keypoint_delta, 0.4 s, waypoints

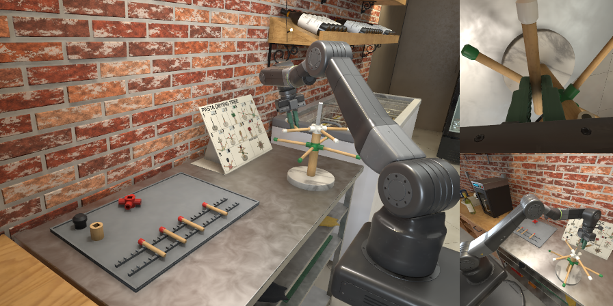R 282 365 1323, 29 96 -6, 94 -27 21, 11. Base. Camera 577, 2 35 94, 100 -5 0

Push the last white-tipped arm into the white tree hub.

R541487517530492489509494485 B500500500
